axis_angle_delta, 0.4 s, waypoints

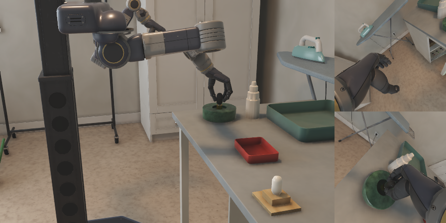R 515 18 885, 0 -1 -100, 100 -7 0, 18, tips 15 32 124, 21 64 125, 3 64 125, -12 61 122, -28 62 109. L 348 447 1048, 0 0 -100, -100 0 0, 73, tips 15 -3 124, 21 -91 125, 4 -91 125, -12 -92 122, -28 -93 108. Base. Camera -3 -1386 1312, 20 93 -31, 98 -21 -2

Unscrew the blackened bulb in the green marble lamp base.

right position: -0.1 0.0 0.1; rotation: 0.01 0.01 1.00 42.4; gripper: 0.3; thumb: 0.1 1.3 -0.4; index: 0.0 -0.7 -0.2; middle: 0.0 -0.4 -0.2; ring: 0.0 0.1 0.0; little: 0.0 0.0 0.0
left position: 0.0 0.0 0.0; rotation: 0.79 -0.58 0.21 0.1; gripper: 7.3; thumb: 0.0 0.0 0.0; index: 0.0 0.0 0.0; middle: 0.0 0.0 0.0; ring: 0.0 0.0 0.0; little: 0.0 -0.1 0.0
base: 0.0 0.0 0.0
